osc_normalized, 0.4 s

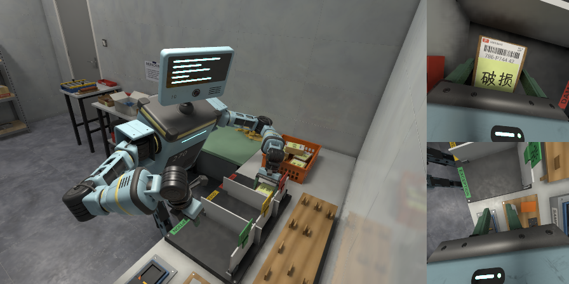R 465 -332 290, -2 34 -94, 100 7 0, 34. L 476 205 70, 3 -34 -94, -100 -7 0, 99. Base. Camera 852 -727 885, -54 69 -48, 77 64 4

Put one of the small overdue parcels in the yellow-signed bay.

[0.000, 0.000, 0.000, 0.000, 0.000, 0.000, 0.38, -0.009, 0.054, 0.480, 0.002, 0.007, 0.114, -0.80, 0.000, 0.000, 0.000]
